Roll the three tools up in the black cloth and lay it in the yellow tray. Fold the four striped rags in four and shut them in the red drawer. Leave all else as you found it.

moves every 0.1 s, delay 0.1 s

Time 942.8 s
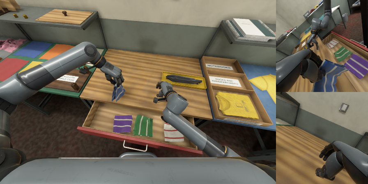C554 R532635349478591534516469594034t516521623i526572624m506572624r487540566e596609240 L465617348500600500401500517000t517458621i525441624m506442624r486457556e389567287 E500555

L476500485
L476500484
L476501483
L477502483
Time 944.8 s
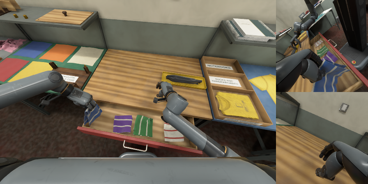C554 R532635349478591534516469594034t516521623i526572624m506572624r487540566e595609240 L428635319500600499401500517000t517458621i525441624m506442624r486457556e372551254 E500555

L500513499
L500509499
L500504499501500501500
L500501500
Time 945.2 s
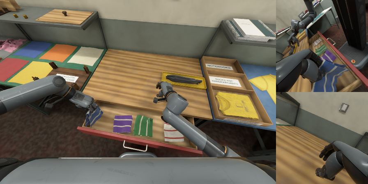C554 R532635349478591534516469594034t516521623i526572624m506572624r487540566e595609240 L427641319500600499401500517000t517458621i525441624m506442624r486457556e372555254 E500555

hold
hold
hold
hold
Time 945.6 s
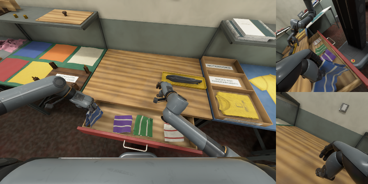C554 R532635349478591534516469594034t516521623i526572624m506572624r487540566e595609240 L427641319499600500401499517000t517458621i525441624m506442624r486457556e372555254 E500555

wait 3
L500500500501500499500
L500501501503500499500
L500502501506500499500
L500502501508501499500
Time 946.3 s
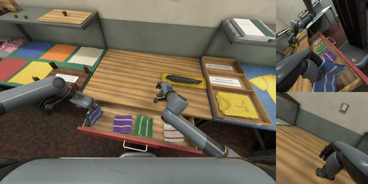C554 R532635349478591534516469594034t516521623i526572624m506572624r487540566e595609240 L427641319500600503401500517000t517458621i525441624m506442624r486457556e372555253 E500555

L499502501508501499500
L499503501509500500500
L500505501509500500500
L500505502509500500500
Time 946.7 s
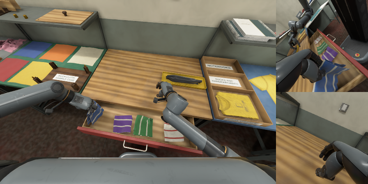C554 R532635349478591534516469594034t516521623i526572624m506572624r487540566e595609240 L427643320501599516402498518000t517458621i525441624m506442624r486457556e371552251 E500555

L500506502509500500500
L500507501509500501500
L499509501508500502500
L500510500507501503500e500499499
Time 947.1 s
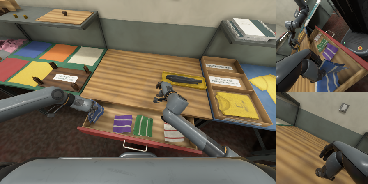C554 R532635349478591534516469594034t516521623i526572624m506572624r487540566e595609240 L427646322500596529402495517000t517458621i525441624m506442624r486457556e371550248 E500555

L500511501505501504500e500500502
L500511501503500504500e500506500
L500512500502500504500e500509499
L500512499501500505500e501509502
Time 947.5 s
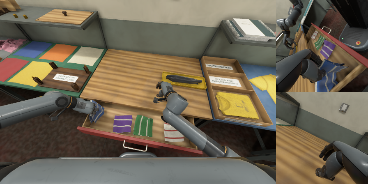C554 R532635349478591534516469594034t516521623i526572624m506572624r487540566e595608240 L427650322495593535402488517000t517458621i525441624m506442624r486457556e371551248 E500555

L500511500501500506500
L500510500501500506500
L501510500501500506500
L502510500502500507500
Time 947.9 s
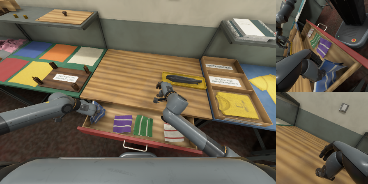C554 R532635349478591534516469594034t516521623i526572624m506572624r487540566e595609240 L426656322487592536404480518000t517458621i525441624m506442624r486457556e371556249 E500555

L504509499502500507500
L506507498501499507500
L508506498501499506500
L508505499501500506500
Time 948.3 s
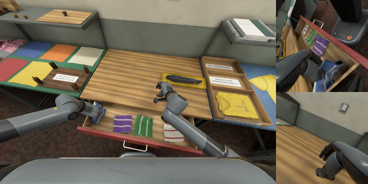C554 R532635349478591534516469594034t516521623i526572624m506572624r487540566e595609240 L428659322477590538406469516000t517458621i525441624m506442624r486457556e372562249 E500555

L508504499501500505500
L508504499501500505500
L506503498501500504500
L504501499501500503500
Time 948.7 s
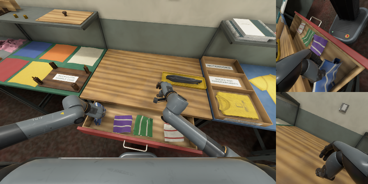C554 R532635349478591534516469594034t516521623i526572624m506572624r487540566e595609240 L431661321471587539409462516000t517458621i525441624m506442624r486457556e374568249 E500555

hold
L501500500
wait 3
L501500499
L503501499500500501500
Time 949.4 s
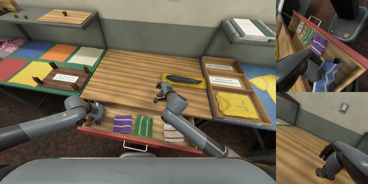C554 R532635349478591534516469594034t516521623i526572624m506572624r487540566e595609240 L432661321469586540410460516000t517458621i525441624m506442624r486457556e374569249 E500555

L505502499500500503500
L507502499500500504500
L508503499500500505500
L508503499501500505500
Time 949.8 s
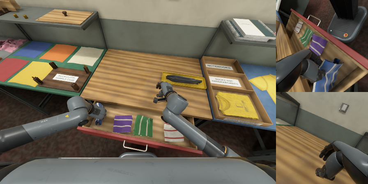C554 R532635349478591534516469594034t516521623i526572624m506572624r487540566e595609240 L434662321466585540411457516000t517458621i525441624m506442624r486457556e375572250 E500555

L508504499501500505500
L507504498500499505500
L507504499500499505500
L507505499500500504500
